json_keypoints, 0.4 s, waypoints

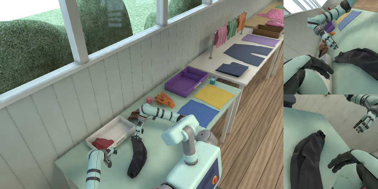R 555 -119 106, -1 7 -100, -14 99 7, 54, tips 13 6 104, 18 72 105, 3 73 105. L 521 172 176, 5 -17 -98, -30 94 -17, 52, tips 13 -7 105, 18 -72 105, 3 -72 105. Base. Camera -195 640 1267, 55 -59 -59, -76 -65 -5
{"right": {"points": [556.0, -127.6, 225.8, 560.1, -155.7, 103.5, 550.0, -82.8, 108.8], "thumb": [12.7, 6.1, 104.4], "index": [18.1, 72.3, 105.5], "middle": [3.3, 72.6, 105.0]}, "left": {"points": [515.2, 191.6, 293.8, 509.6, 205.4, 169.4, 531.6, 137.7, 181.8], "thumb": [12.7, -6.9, 104.7], "index": [17.9, -71.8, 105.3], "middle": [3.2, -71.7, 105.3]}, "base": [0.0, 0.0, 0.000]}

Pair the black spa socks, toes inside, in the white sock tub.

{"right": {"points": [555.4, -101.2, 189.8, 572.2, -126.2, 67.9, 529.9, -65.6, 72.1], "thumb": [12.7, 5.8, 104.4], "index": [18.0, 71.8, 105.5], "middle": [3.4, 72.3, 105.0]}, "left": {"points": [570.8, 192.1, 298.2, 565.9, 206.3, 173.8, 585.8, 138.1, 186.1], "thumb": [13.2, -7.1, 104.6], "index": [17.9, -72.0, 105.3], "middle": [3.3, -71.9, 105.3]}, "base": [0.0, 0.1, 0.000]}
